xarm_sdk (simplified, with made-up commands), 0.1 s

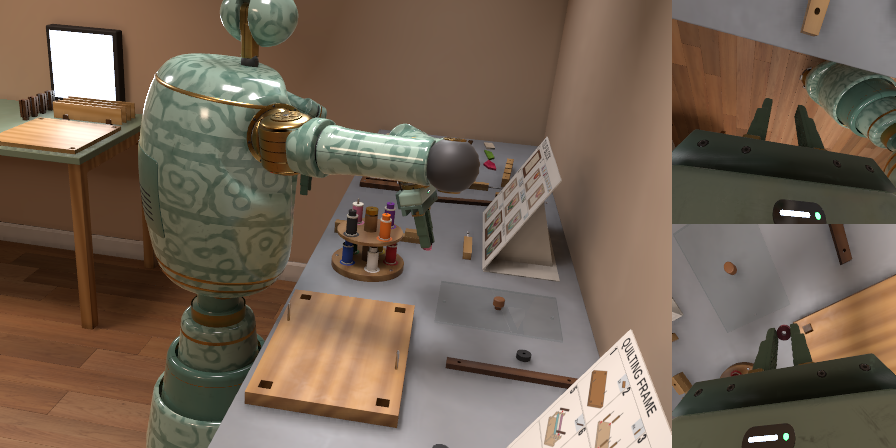R 385 -255 183, 20 -23 -95, -74 -67 1, 19. L 338 305 111, -1 1 -100, -58 -82 0, 33. Base. Camera -404 -1430 778, 40 83 -38, 91 -41 6
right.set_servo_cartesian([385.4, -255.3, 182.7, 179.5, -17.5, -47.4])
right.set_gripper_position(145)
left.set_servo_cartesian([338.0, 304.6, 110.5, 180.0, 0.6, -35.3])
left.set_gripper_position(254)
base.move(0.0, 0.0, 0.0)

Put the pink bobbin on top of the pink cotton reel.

right.set_servo_cartesian([386.4, -201.5, 188.3, 180.2, -17.3, -42.6])
right.set_gripper_position(109)
left.set_servo_cartesian([337.9, 304.5, 110.6, 179.9, 0.5, -35.2])
base.move(0.1, 0.1, 0.0)
